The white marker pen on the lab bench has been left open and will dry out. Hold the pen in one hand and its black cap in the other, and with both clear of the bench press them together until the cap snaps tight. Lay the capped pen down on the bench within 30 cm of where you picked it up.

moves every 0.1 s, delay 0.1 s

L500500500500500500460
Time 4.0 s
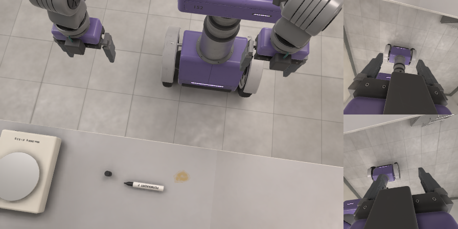C576 R451658329500600500401500514094e476576396 L558652318500600500401500514094e601570374

R502503495498499500500 L499501499500502501460
R504507487496497499500 L497503497499505502460
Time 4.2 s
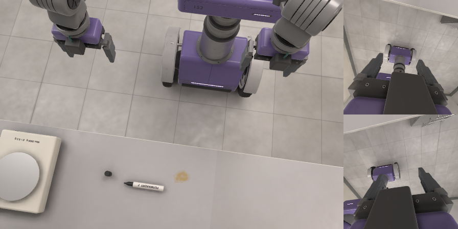C576 R451658329500600499401500514094e476576396 L557652318500600500401500514094e601570374

R507513475493494498500 L494505494498509504500
R511519462489492498500 L490508491497514505460
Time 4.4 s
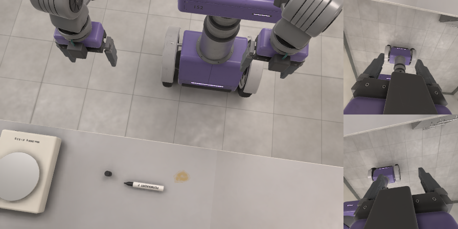C576 R453660325501600496401502511094e476576395 L557653317498600499402498519080e601570374

R513522455486491498500 L489509489496516506469
R515523453485490497500 L488509489496517507500
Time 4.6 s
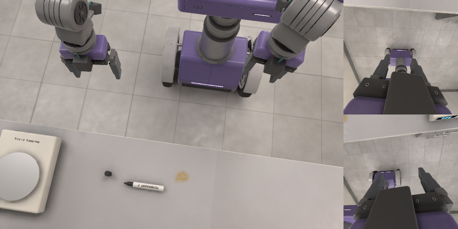C576 R456665316504599487400504504094e475579391 L554655315493600497405494530054e601571373

R515523454484489497500 L489509490496517507500
R514523453484489498500 L488509490496517507500
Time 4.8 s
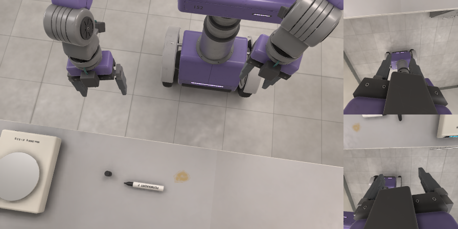C576 R459670306507597476400506495094e473582387 L552657312487599495410491543043e602572371

R514522453485490498500 L488509490496517507500
R515522453485490497500 L489509489496517507500
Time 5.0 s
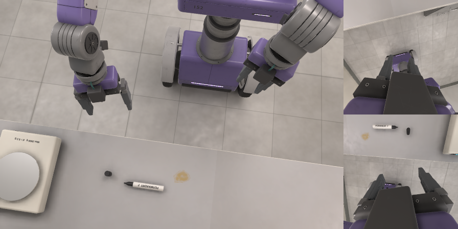C576 R462675296511593466401507486094e471587383 L549659310482598494417488555042e602573369

R515522453484490497500 L489509490497517507500
R515522453484490497500 L488509490496517507500
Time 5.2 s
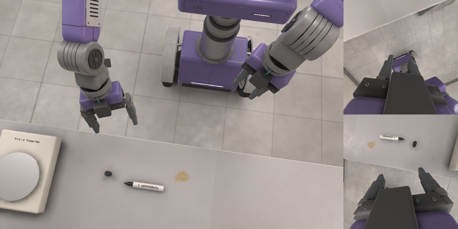C576 R466680285517589457403508478094e469593378 L547661308476597494426485565042e603575366

R515522454485489497500 L488509490496517507500
R515522454485489498500 L489509491496517507500
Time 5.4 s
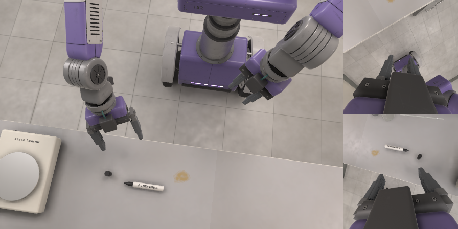C576 R469685275523583449405507469094e466601373 L544663305470595495436484575042e604577363

R515522454485490498500 L489509491496516507500
R515521455485490497500 L489508491496516507500
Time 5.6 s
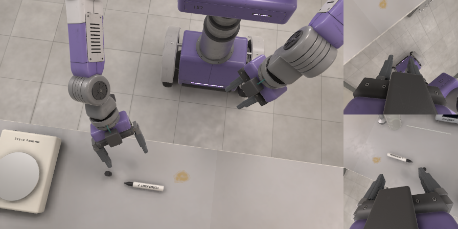C576 R473690265528577442408505461094e463611368 L542665303464593496447483583042e605580360

R512517463487492497500 L491507492497514506500
R508512474490494498500 L493505494498510504500
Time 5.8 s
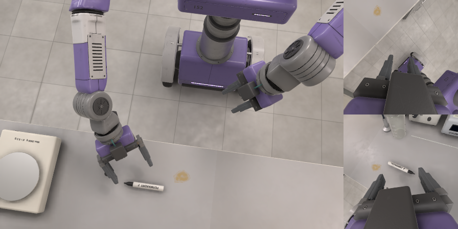C576 R476695256535570437411503454094e463624363 L539667301459591498458483589042e606583356

R505506485494496499500 L496503498499506502500
L499501500
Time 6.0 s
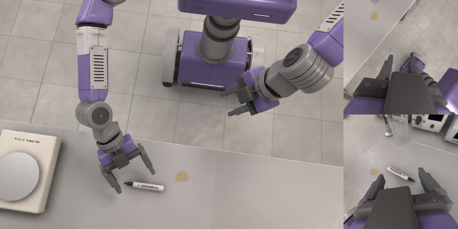C576 R478697251538565435413501450094e464633360 L538668300457590500465483592042e607585354

R501500499 L500500500
R500500500
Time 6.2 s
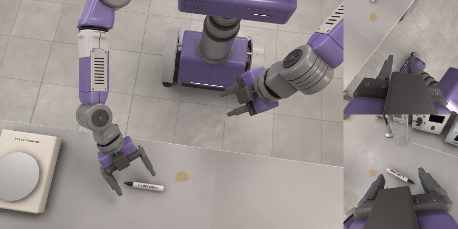C576 R478697250539564434414500450094e465635360 L538668300457590500466483592042e607586353

hold
R502506498
R505514494
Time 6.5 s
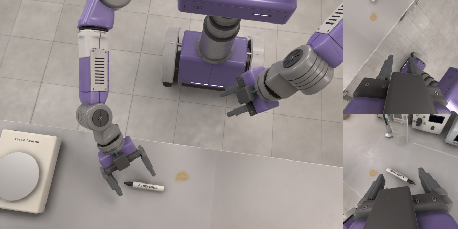C576 R478697250539564434414500450094e465635360 L538668300457590500465483592042e607586353

R506521491
R505524490
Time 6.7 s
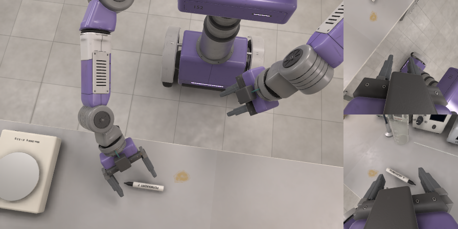C576 R479700249539564434414500450094e466638358 L538668300457590500465483592042e607586353

R504521492
R503515496
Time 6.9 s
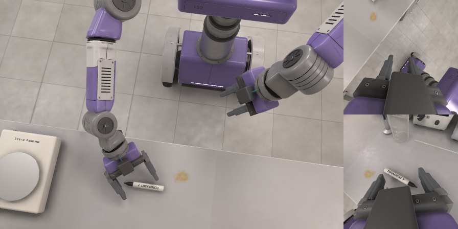C576 R480705247539564434414501450094e469644356 L538668300457590500465483592042e607586353

R501508499
hold
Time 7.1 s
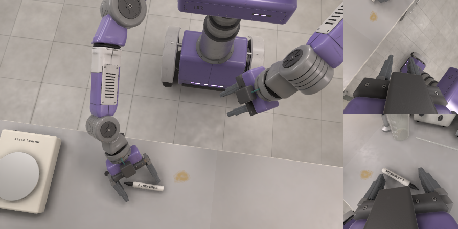C576 R481709246539564434414501450094e472647355 L538668300457590500465483592042e607586353

R500500499
R500500499500500500460
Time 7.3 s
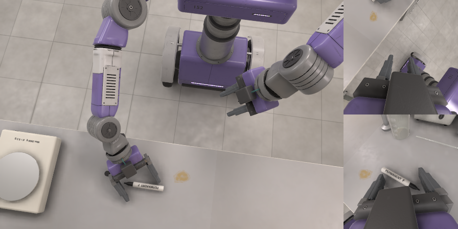C576 R481709246539564434414500450094e472648355 L538668300457590500465483592042e607586353

R500500500500500500460
R500500500500500500460
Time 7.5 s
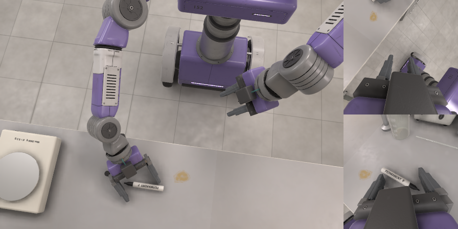C576 R481710246539564434414500450094e472648354 L538668300457590500465483592042e607586353

R500500500500500500460
R500500500500500500460
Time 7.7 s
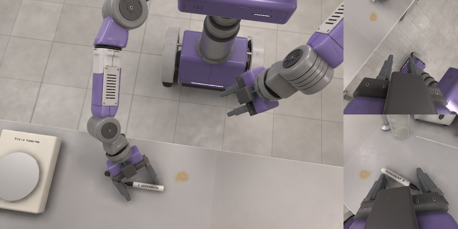C576 R481710246539564434414500450077e472648354 L538668300457590500465483592042e607586353

R500500500500500500460
R500500500500500500460
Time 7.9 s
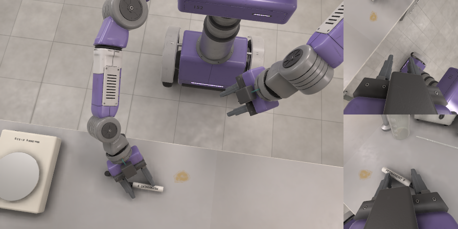C576 R481710246539564434414500450048e472648354 L538668300457590500465483592042e607586353

R500500500500500500466
hold
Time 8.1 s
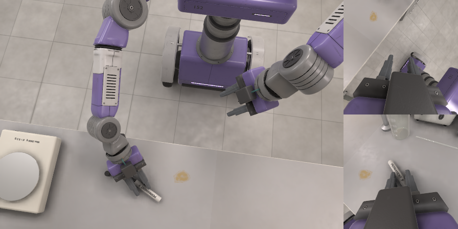C576 R481709246539564434414500450019e472648354 L538668300457590500465483592042e607586353

hold
hold
